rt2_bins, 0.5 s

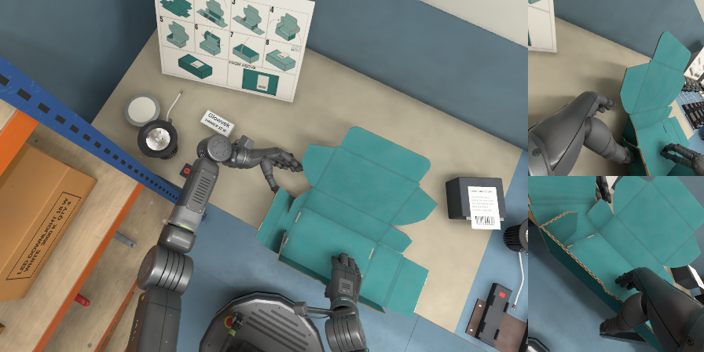R 408 7 777, -1 0 -100, 98 21 -1, 82, tips 15 2 126, 21 100 126, 4 98 124, -13 100 121, -28 101 104. L 578 234 844, -29 -87 -39, -92 14 37, 94, tips 16 7 124, 21 -103 125, 4 -103 126, -13 -104 121, -27 -99 105. Base. Camera 367 205 1762, 20 10 -97, 48 -88 1

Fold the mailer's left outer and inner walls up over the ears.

0 132 130 130 126 138 128 161 128 138 126 128 120 128 128 115 127 128 127 128 128 128 128 117 112 139 107 121 131 58 127 112 129 127 138 129 128 133 128 128 133 128 128 133 131 128 128 128
